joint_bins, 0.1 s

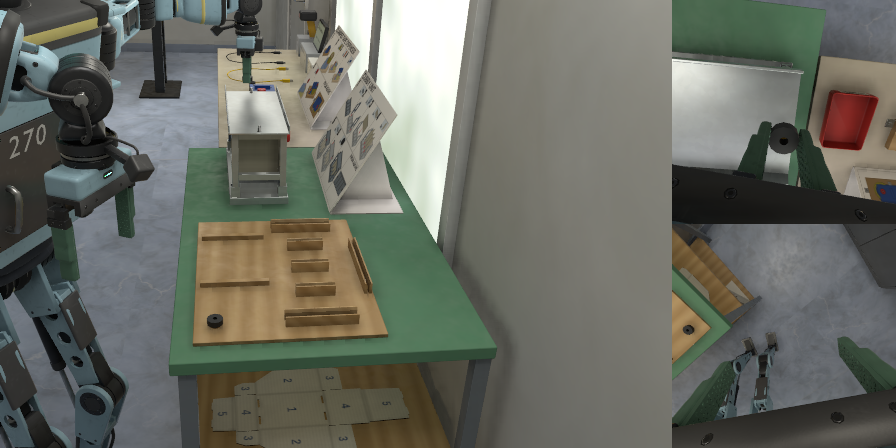R joints -21 135 30 107 124 -71 36, 425 -323 328, 0 0 -100, 0 -100 0, 110. L joints 91 112 -83 66 94 -90 154, 116 813 240, 0 0 -100, -33 94 0, 28. Torso joints 503. Base. Camera 930 -980 772, -25 86 -45, 95 31 5

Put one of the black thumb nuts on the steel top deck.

128 128 128 128 128 128 128 255 128 126 127 126 128 129 128 41 128 128 128 128
